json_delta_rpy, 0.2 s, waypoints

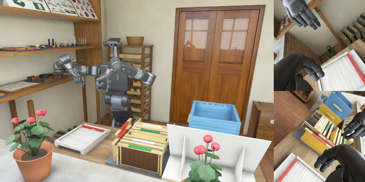R 429 -120 408, 0 0 -100, 0 100 0, 34, tips 15 22 124, 24 71 125, 6 71 125, -10 40 66, -22 39 60. L 492 121 409, 0 0 -100, 0 100 0, 35, tips 15 -22 124, 24 -72 125, 6 -72 126, -10 -40 66, -21 -39 59. Base. Camera 1685 760 785, -91 -30 -27, -32 95 1

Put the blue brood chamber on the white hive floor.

{"right": {"position": {"x": 0.0, "y": 1.8, "z": 0.2}, "thumb": {"thumb_x": 0.1, "thumb_y": -0.3, "thumb_z": 0.0}, "index": {"index_x": 0.0, "index_y": 0.2, "index_z": 0.0}, "middle": {"middle_x": 0.0, "middle_y": 0.2, "middle_z": 0.1}, "ring": {"ring_x": 0.0, "ring_y": 0.0, "ring_z": 0.1}, "little": {"little_x": 0.2, "little_y": 0.1, "little_z": 0.0}}, "left": {"position": {"x": 0.0, "y": 1.7, "z": -0.2}, "rotation": {"roll": -0.1, "pitch": 0.0, "yaw": 0.0}, "grip": 0.37, "thumb": {"thumb_x": 0.1, "thumb_y": -0.5, "thumb_z": 0.0}, "index": {"index_x": 0.0, "index_y": -0.6, "index_z": 0.0}, "middle": {"middle_x": 0.0, "middle_y": 0.2, "middle_z": 0.0}, "ring": {"ring_x": 0.0, "ring_y": 0.0, "ring_z": 0.2}, "little": {"little_x": -0.2, "little_y": 0.0, "little_z": -0.7}}, "base": {"forward": 0.0, "left": 23.2, "turn_left": 0.0}}
